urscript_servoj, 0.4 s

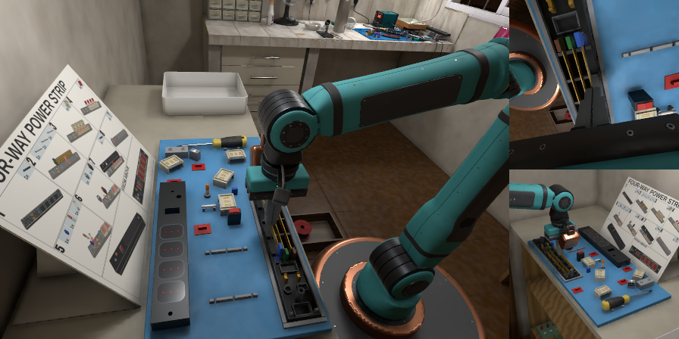R joints -8 -15 119 1 76 90, 491 62 57, 0 2 -100, 99 12 0, 0. Camera 601 490 514, -12 -78 -61, -99 9 9
servoj([-0.1336, -0.2631, 2.0706, 0.0187, 1.3300, 1.5792])
rq_move(254)

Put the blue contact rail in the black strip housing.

servoj([-0.1342, -0.2573, 2.0784, 0.0177, 1.3265, 1.5884])
rq_move(255)
